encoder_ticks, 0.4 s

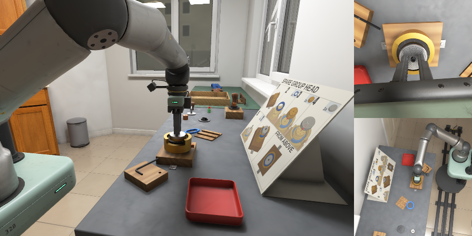R joints 8 59 80 100 -60 76 -97, 425 343 102, 0 0 -100, -6 100 0, 19. Torso joints 449. Base. Camera 541 -276 326, -18 94 -28, 98 19 0
2137,2714,2961,3191,1368,2917,943,19,449,0,0,2048

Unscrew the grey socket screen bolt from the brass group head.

2113,2630,2871,3191,1455,2841,1468,19,449,0,0,2048
